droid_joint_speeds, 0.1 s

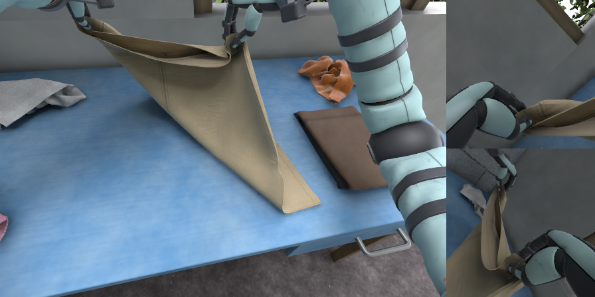R joints 80 43 -13 98 98 -109 46, 620 -126 1052, 19 17 -97, 76 60 25, 0, tips 18 38 102, 18 50 106, 4 38 101. L joints 103 54 -56 91 72 -98 93, 704 146 1056, 39 5 -92, -91 -11 -39, 0, tips 16 -38 102, 18 -52 106, 1 -49 104. Torso joints 133. Base. Head -11 34. Camera 226 -18 1233, 62 -16 -77, -19 -98 6

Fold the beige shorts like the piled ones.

[0.14, -0.11, 0.23, -0.73, -0.04, 0.24, -0.85, 1.00, 0.000, 0.000, 0.000, -0.002, -0.012, -0.004, 0.000, 0.000, 0.000, 0.07, -0.03, 0.02, -0.06, -0.06, -0.04, 0.02, 1.00, 0.000, 0.000, 0.000, 0.000, 0.000, 0.000, 0.000, 0.000, 0.000, 0.001, 0.000, 0.000, 0.00, 0.00, 0.00]
